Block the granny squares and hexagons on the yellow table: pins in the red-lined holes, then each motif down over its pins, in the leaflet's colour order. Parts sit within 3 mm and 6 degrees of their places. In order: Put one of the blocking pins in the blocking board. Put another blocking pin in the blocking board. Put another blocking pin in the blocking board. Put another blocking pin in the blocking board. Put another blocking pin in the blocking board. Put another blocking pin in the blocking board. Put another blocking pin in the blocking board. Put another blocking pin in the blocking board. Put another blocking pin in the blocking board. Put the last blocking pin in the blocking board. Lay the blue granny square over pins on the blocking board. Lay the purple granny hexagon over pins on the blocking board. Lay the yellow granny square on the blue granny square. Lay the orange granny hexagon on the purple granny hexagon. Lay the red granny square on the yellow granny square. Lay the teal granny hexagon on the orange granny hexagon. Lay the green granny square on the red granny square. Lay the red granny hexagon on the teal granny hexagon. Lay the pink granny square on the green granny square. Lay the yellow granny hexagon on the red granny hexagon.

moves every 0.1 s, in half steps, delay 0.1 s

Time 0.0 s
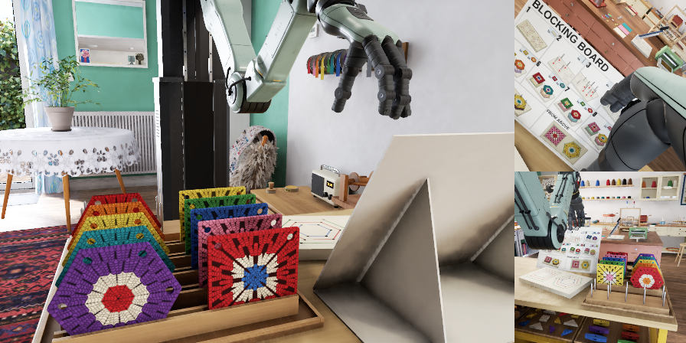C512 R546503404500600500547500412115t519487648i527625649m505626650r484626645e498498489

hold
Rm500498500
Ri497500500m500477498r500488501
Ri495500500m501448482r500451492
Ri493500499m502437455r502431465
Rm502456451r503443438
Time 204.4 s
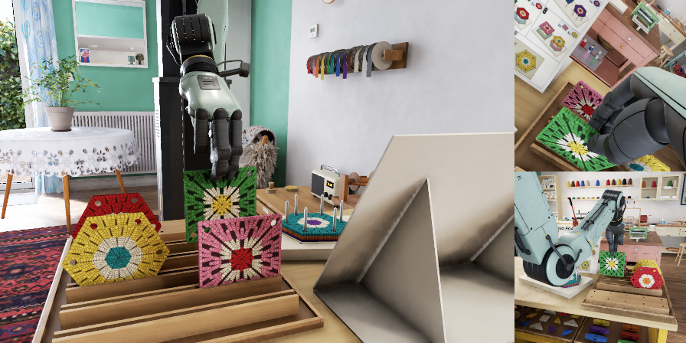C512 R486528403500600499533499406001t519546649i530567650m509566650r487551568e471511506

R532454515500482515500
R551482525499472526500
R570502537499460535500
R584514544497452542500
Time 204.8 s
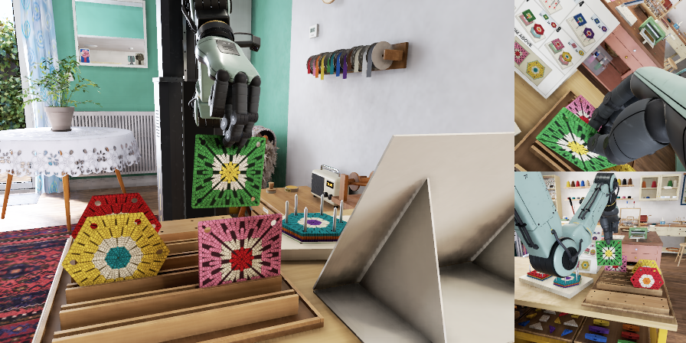C512 R492516406488599497545503411001t519546649i530567650m509566650r487551568e475509501

R587520547497448546500
R588520549497444546500
R589520551495444547500
R587520552493444548500
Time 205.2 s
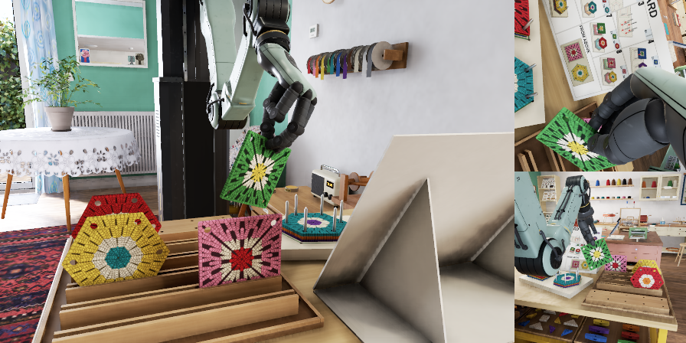C512 R510520416458589483572522435001t519546649i530567650m509566650r487551568e485511506

R585522553495442547500
R583524553493442548500
R582524551490440547500
R581522552490440547500
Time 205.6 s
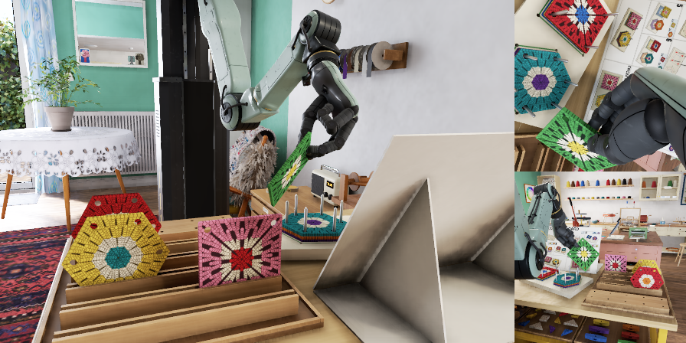C512 R529524426441567455581549468001t519546649i530567650m509566650r487551568e493512515

R579524553489440549500
R579524553487440550500
R576522552487440550500
R574524551486440551500t501513496i500495499m499491496r500501500
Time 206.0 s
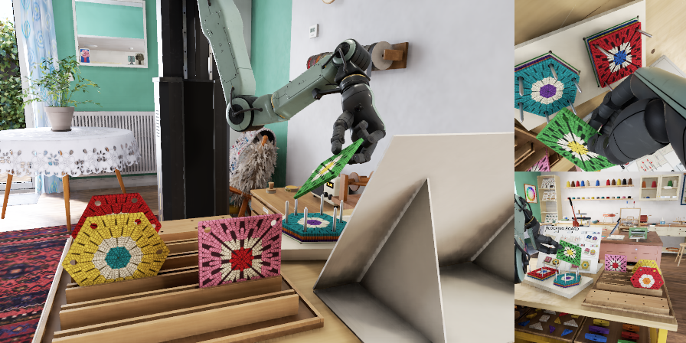C512 R547528437449539424564577497001t519546649i530567650m509566650r487551568e496513524

R573528549484440552500
R570540548483442550500
R566560543481446546500
R554570535483454539500
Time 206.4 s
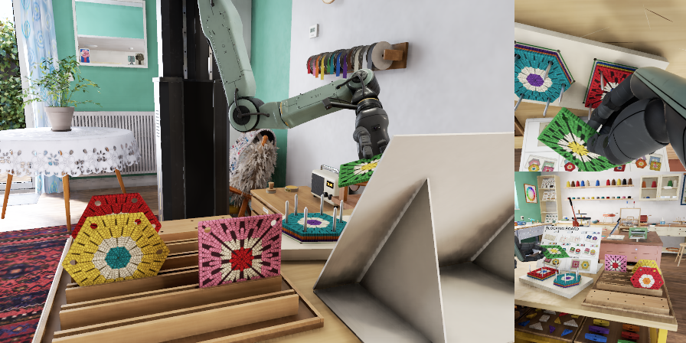C512 R565533447479513403526596507001t520546649i531567650m509565650r487552568e497514532

R538570526488466529500
R523556515492478518500
R509532505497488508500
R503514501
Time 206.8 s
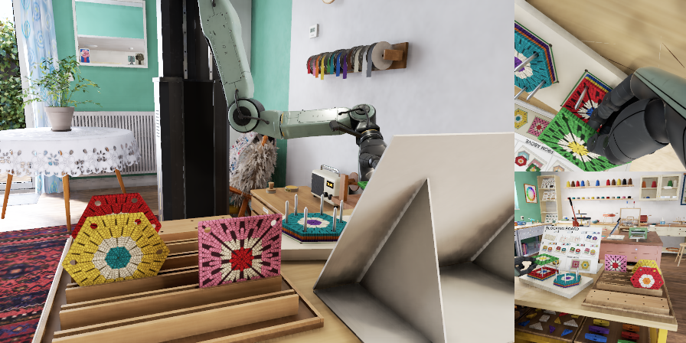C512 R576547453504500400501600500001t520546649i531567650m509565650r487552568e496515535

hold
R500500500502500499500
hold
hold
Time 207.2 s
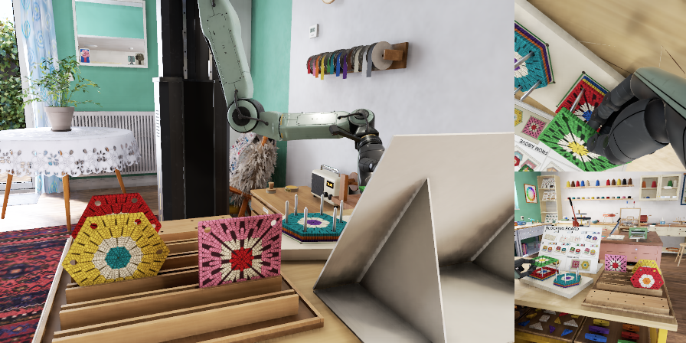C512 R576549453506499400501600500001t520546649i531567650m509565650r487552568e496515535

R499504498501500504500
R499510498501502508500
R502512499501502508500
R502512499501500508500
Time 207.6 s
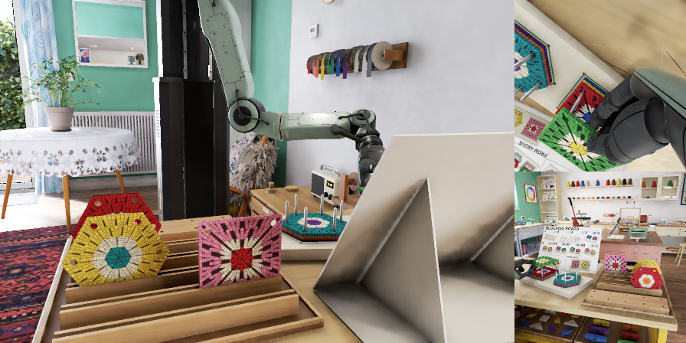C512 R576550453506501400498600500001t520546649i531567650m509565650r487552568e497515535

R500510496
R500506494
R497502497
R494502502
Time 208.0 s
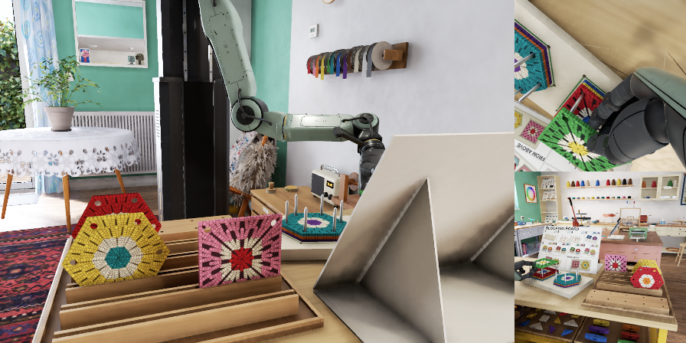C512 R576552452506501400494600501001t520546649i531567650m509565650r487552568e498514534

R496502506
R498500507
R502500506
R506500504
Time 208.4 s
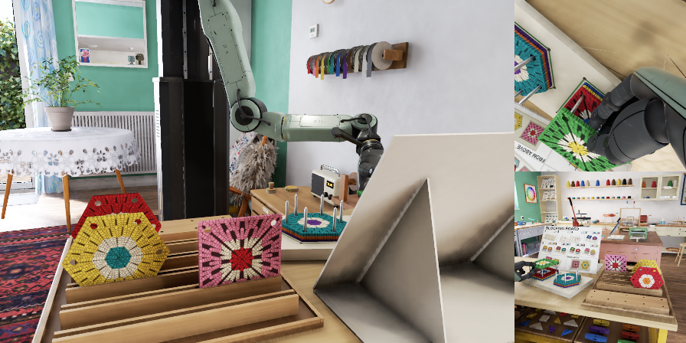C512 R576552453506501400494600501001t520546649i531567650m509565650r487552568e497514535

R507500502
R506500498
R504502494
R502502493
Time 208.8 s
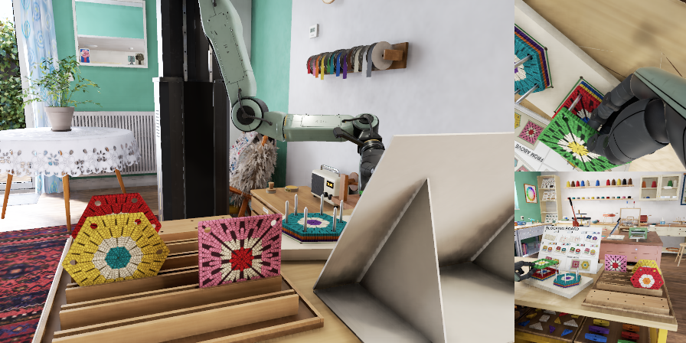C512 R577552453506501400494600501001t520546649i531567650m509565650r487552568e499514535

R498500494
R494500496
R496502500
R498506505
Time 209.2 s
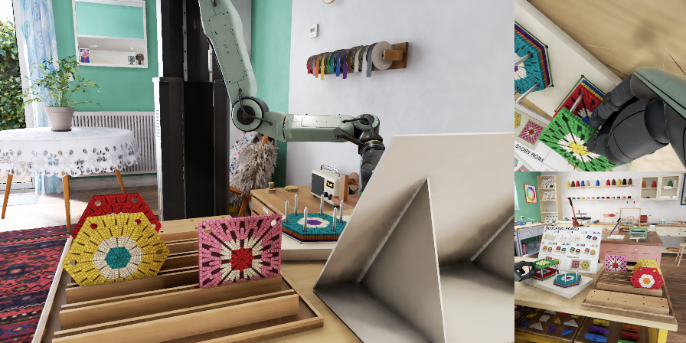C512 R577553452506501400494600501001t520546649i531567650m509565650r487552568e499514534

R500510504
R501510502
Rt499513496i498494498
hold
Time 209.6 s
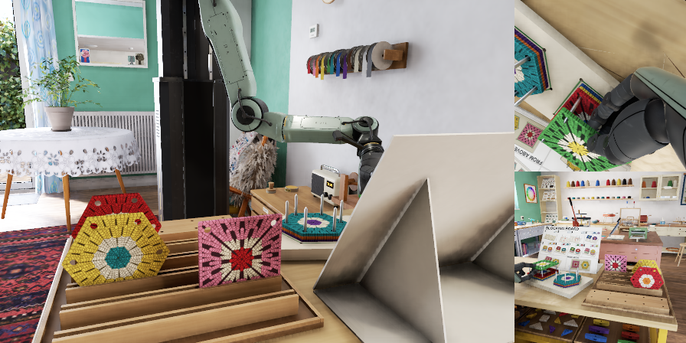C512 R576555453506501400494600501001t520546649i531567650m509565650r487552568e499514535

hold
hold
R499502498512502502500
R499502498522502502500t500510497i500496498m499494497
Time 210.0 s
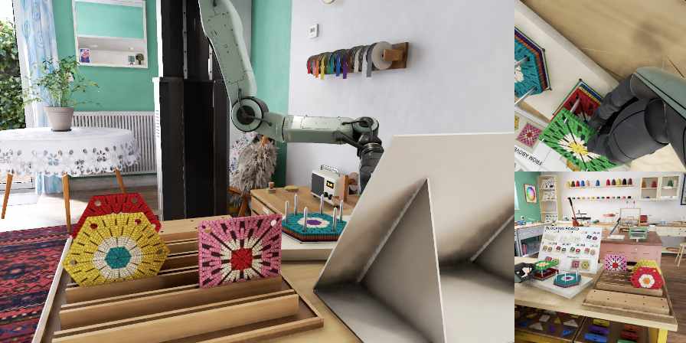C512 R576555453506501400494600501001t519546649i530567650m509565650r487552568e499514535

R501498497526500501500t500503499i500499499m500498499
R500496496526500501500t500499500i500501500m500501500
R500500496526500501500
R500504496527500502500i500501500m500501500
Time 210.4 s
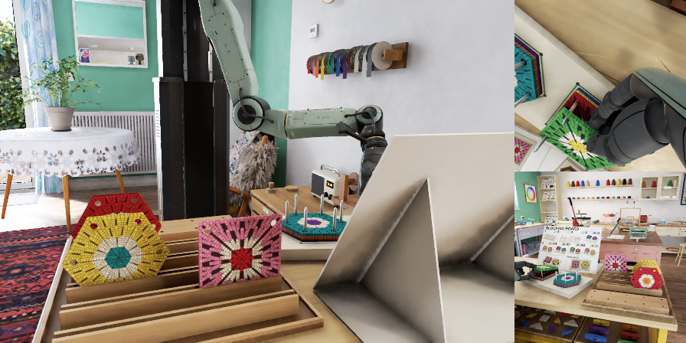C512 R576555452505520402493598519003t520544649i531568650m509566650r487552568e500513532

R500506496527500502500t500499500i500501500m500501500
R500506496524500501500t500497500i499503500m500503500
R499504498513500501500t500495499i500505500m500505499r500499503
Rt500497499i500503500r500499506
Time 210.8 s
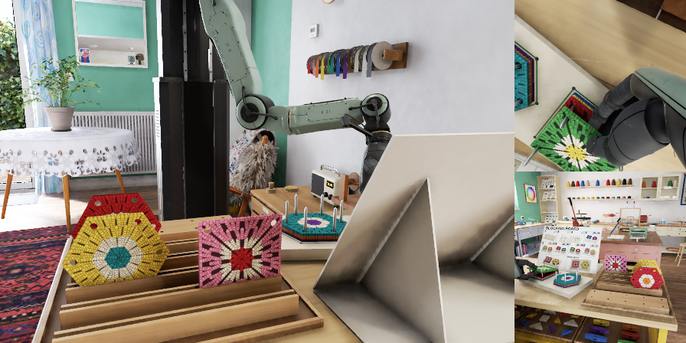C512 R576558452505539408491592538007t520543649i530569650m509567650r487552568e503512528

Ri500501500m499505501r500499506
Ri500499500m499505501r500499506
R499502503t500501500r500499505
R498502522m500505502r500498505
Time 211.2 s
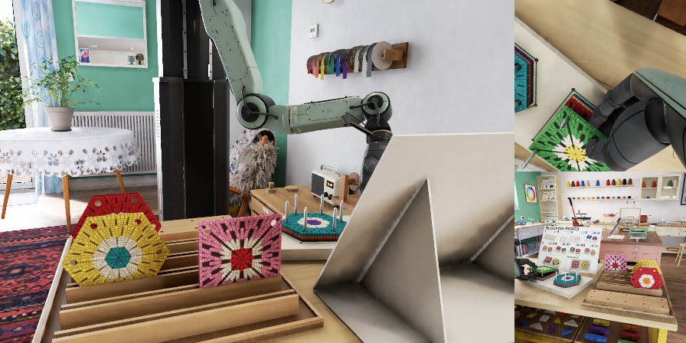C512 R576557452505540409491591540012t519540648i530572650m508570649r487550575e504512528

R497502542r500499503
R499500546m500500501
R498500537m500498499
R498500518m500497499
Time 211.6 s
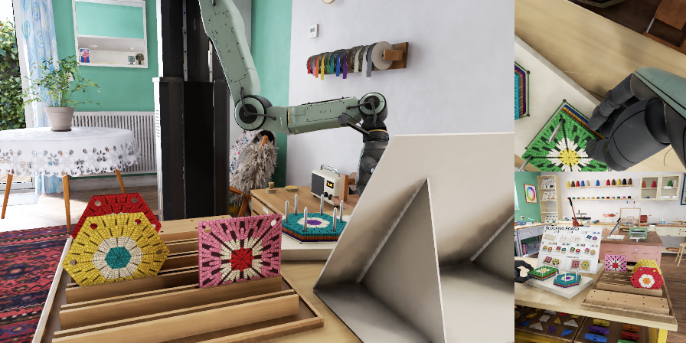C512 R576558458505540409491591540014t519541648i530572650m508575651r487548579e501513531

hold
hold
hold
R500488500t500498500i500502500m500502500
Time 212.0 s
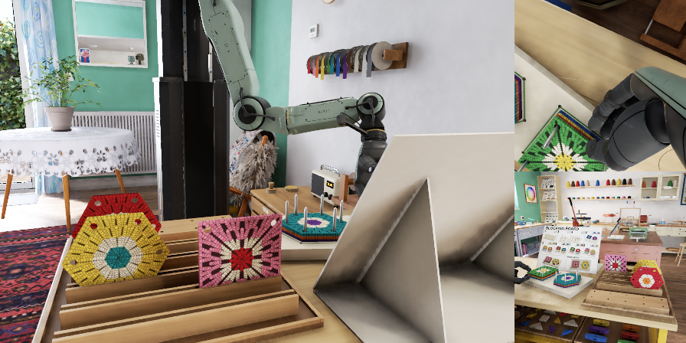C512 R576558462505540409491591540012t519541648i530572650m508572650r487549579e501513532

R498472501502502499500t500497500i500503500m500503500
R495450498502504499500
R489436494503508497500
R468444485505520490500
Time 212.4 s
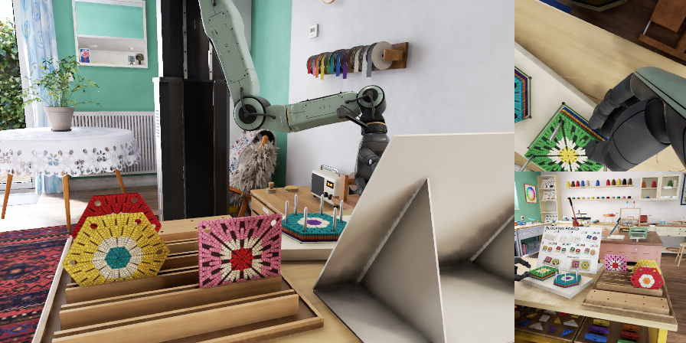C512 R575552461504541409492591540017t519538648i530574650m508574650r487549579e501513532

R446460472506534483500
R420474460508550476500
R401480451512560470500
R393480445511564468500
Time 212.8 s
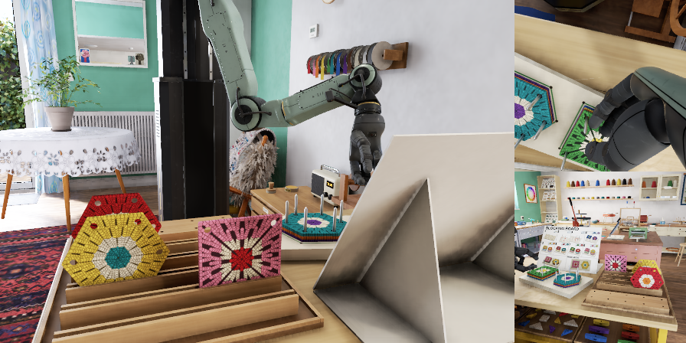C512 R563542456487546412515588544018t519538648i530575650m508575650r487549579e498514529

R392480444511568468500
R393480445509566468500
R393480445507564469500
R395482447505564470500
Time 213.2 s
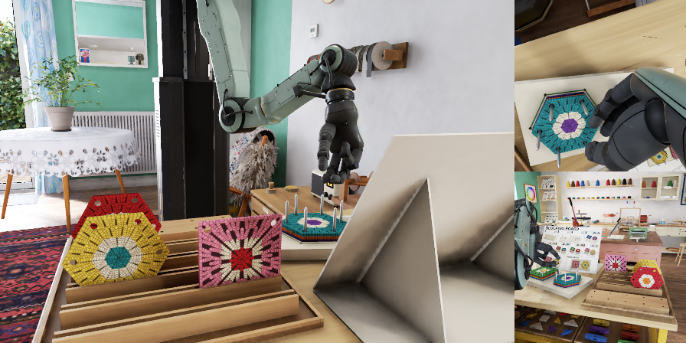C512 R537538445461561431557575533018t519538648i530575650m508575650r487549579e490515525

R395482447505562470500
R399480450505560470500
R399480450504558471500
R399482450502558471500
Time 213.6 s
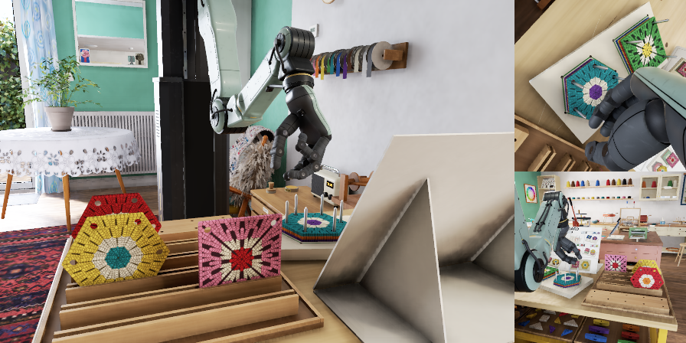C512 R514535434450575457583556502018t519538648i530575650m508575650r487549579e483515519

R399482450502556471500
R397482450502556471500
R392484450502558471500
R390482451501558470500
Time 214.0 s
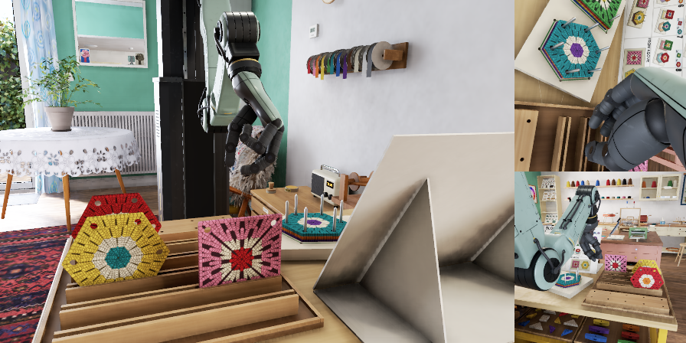C512 R491531424456588480587536465018t519538648i530575650m508575650r487549579e476514513

R385482448498560468500
R383482447498562468500
R381492448498560467500
R384504451496556467500
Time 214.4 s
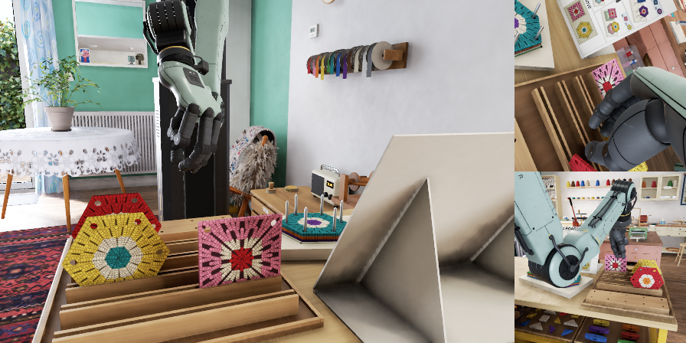C512 R466528413475597498567516428018t519538648i530575650m508575650r487549579e466511505

R400520460494548474500
R426534469495538481500
R456530481496524489500
R479518491496510495500
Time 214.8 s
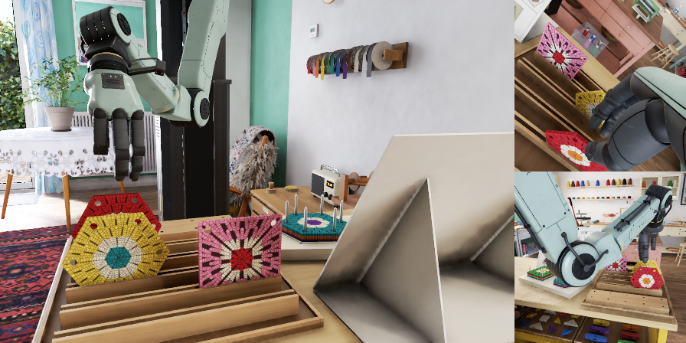C512 R446531404495600501540503409018t519538648i530575650m508575650r487549579e456509503

R495508498497504499500
R502504499
hold
hold
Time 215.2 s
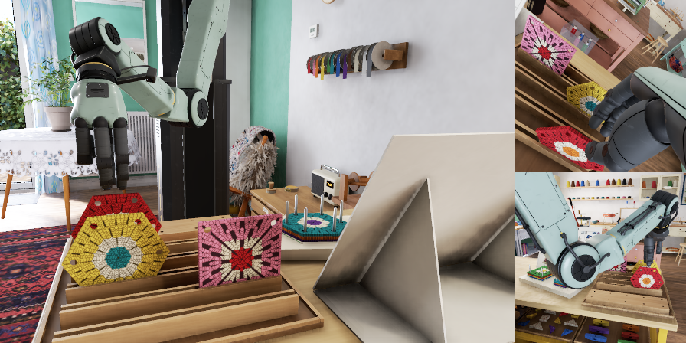C512 R442534402501600500532500405018t519538648i530575650m508575650r487549579e455509504

R500506500
R502516499
R502526499501498502500
R502532499
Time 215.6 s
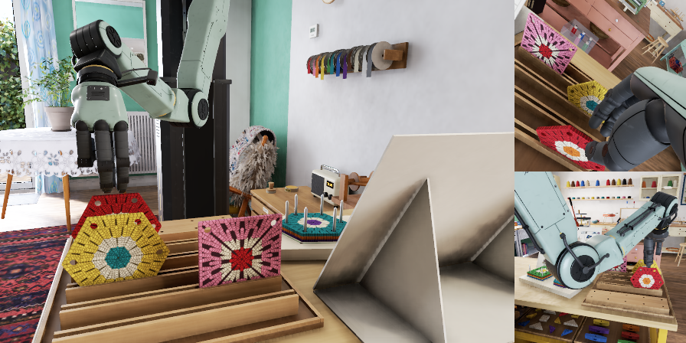C512 R442536402500600500532500405018t519538648i530575650m508575650r487549579e456510504

R502528499
R503516501
R501506502
hold
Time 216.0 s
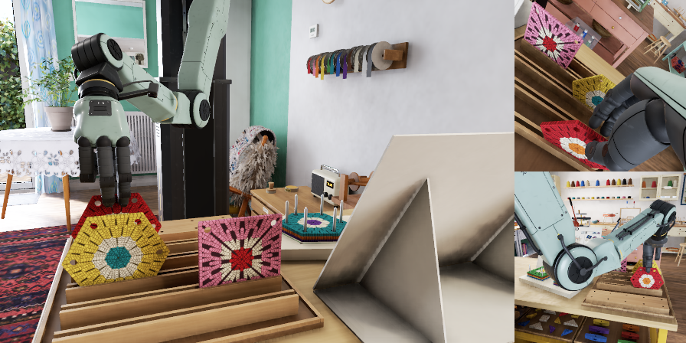C512 R442541402499600500533500406018t519538648i530575650m508575650r487549579e456510506

hold
Rt500502500i500498500m500499500
Rt500505500i500495500m500495500
Ri500495500
Rt500504500i500494500m500495500
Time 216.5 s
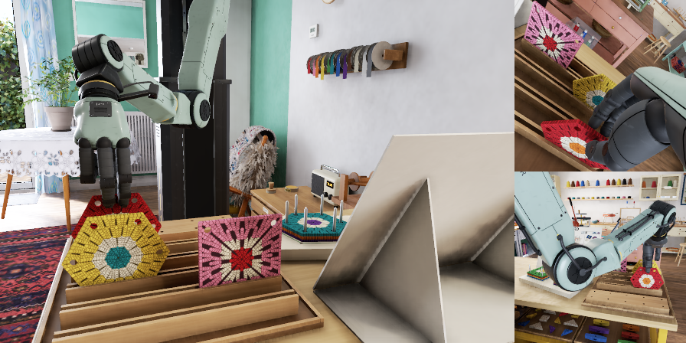C512 R442542402499600500533500406014t519540649i530573650m508573650r487549579e456510506

Rt500504500i500494500m500495500
Rt500504500i500494500m500495500
Rt500502500m500495500
Ri500498499m500500499
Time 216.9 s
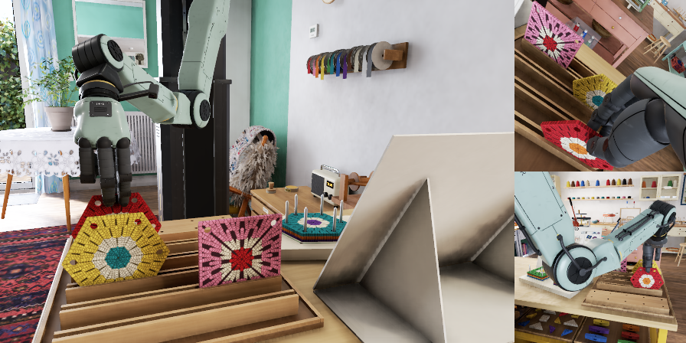C512 R442542402499600500533500406004t519544649i531566651m508567650r487549579e456510506

Rt501507497i499496498m500499498r500500499
Rt501512496i499495498m500497498r500500496
Rt501514496i498493498m500494498
Rt501512496r500500496
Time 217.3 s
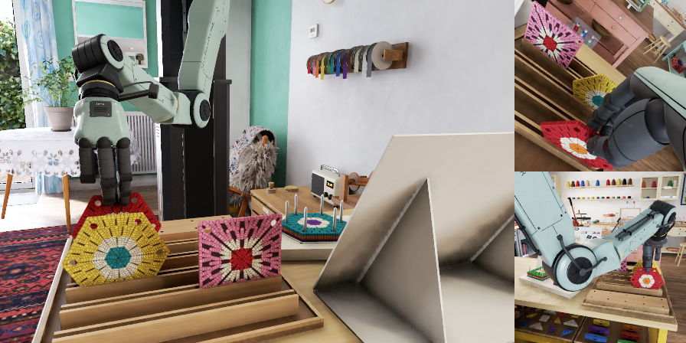C512 R442542402499600500533500406002t520544648i531565650m508566649r487549579e456510506

Rt501512496i498493497r500500497
Ri499493497r500500497
Rr500501497
R500498500
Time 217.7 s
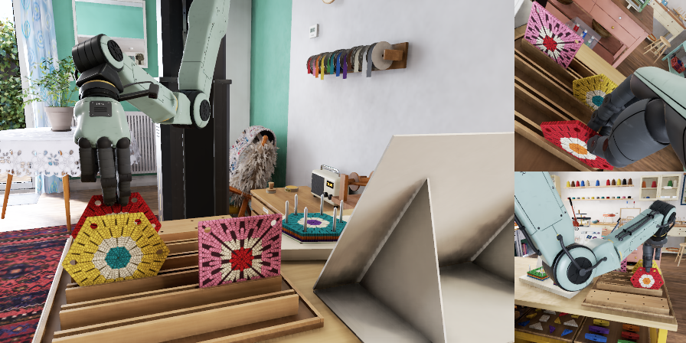C512 R442542402499600500533500406001t519545648i530565650m508565650r487549574e456510506

R500490500r500501497
R500474500
R500444500r500501497
R501414502
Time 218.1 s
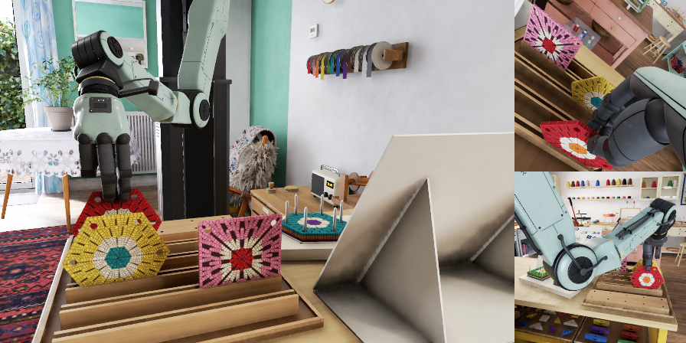C512 R442540402499600500533500406001t520545648i531565650m508565650r487550570e456510505

R503404503501498502500
R509410505501494504500
R521438520502486510500
R535470536501478519500
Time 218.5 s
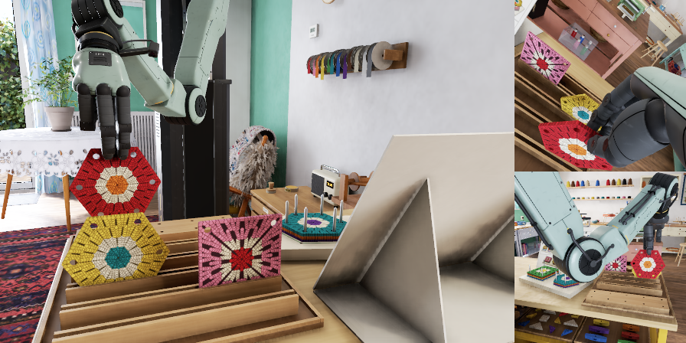C512 R443522403498600499534500406001t520545648i531565650m508566650r487551568e454507499

R555496552501466530500
R569510565500456539500
R576518573497450542500
R579520574498446544500
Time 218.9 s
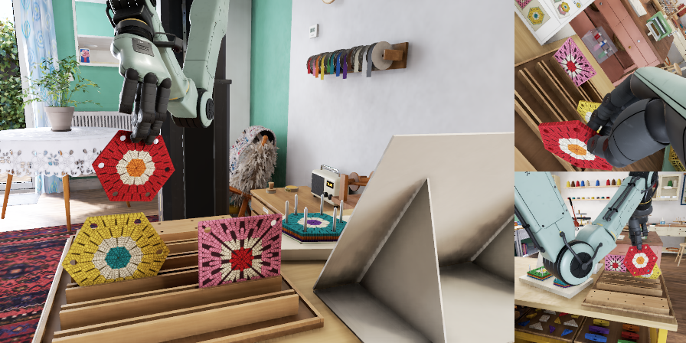C512 R453517414476597496556510418001t520545648i531565650m508566650r487551568e461510504

R580522572499444546500
R580522567497444546500
R578522562496446545500
R573520555497448542500
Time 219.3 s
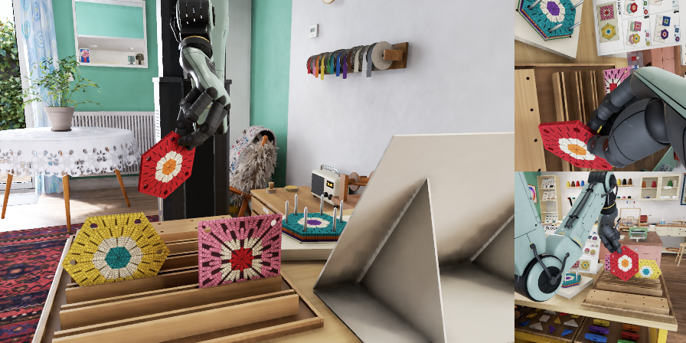C512 R467520427452585479576529442001t520545648i531565650m508566650r487551568e471516521

R568520548495450541500
R567520545494450539500
R567520540494450539500
R568520536492450540500
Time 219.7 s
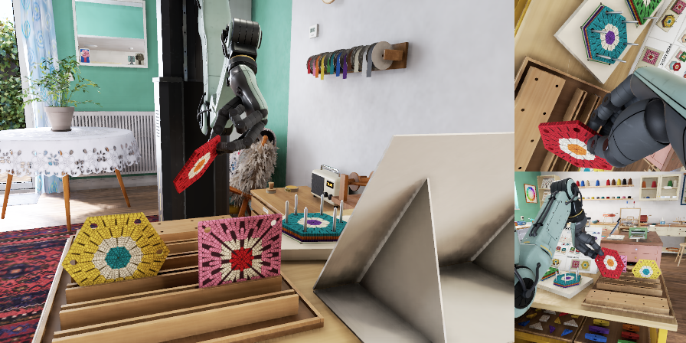C512 R485524439439562450578557476001t520545648i531565650m508566650r487551568e473518536

R566520532492450540500
R567520529490448540500
R569522527488446541500
R572524524487444544500
